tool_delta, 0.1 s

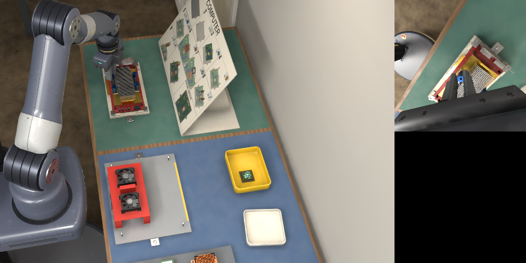R -202 1391 1255, 0 100 0, 40 0 92, 14. Base. Camera 2269, 5 80 60, 100 -6 0

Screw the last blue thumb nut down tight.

R499501500500500556496
